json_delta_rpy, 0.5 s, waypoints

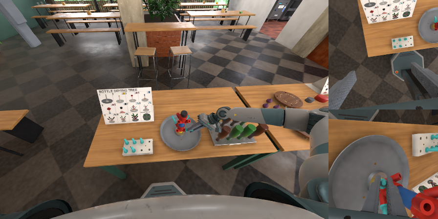R 504 -220 121, 6 60 -80, 24 77 60, 14. L 446 357 724, 0 0 -100, 0 -100 0, 128. Base. Camera 130 -6 819, 64 -5 -77, -7 -100 0

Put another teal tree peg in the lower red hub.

{"right": {"position": {"x": 0.8, "y": -0.6, "z": -0.4}, "grip": 0.23}, "left": {"position": {"x": 1.4, "y": 0.1, "z": -0.5}}}
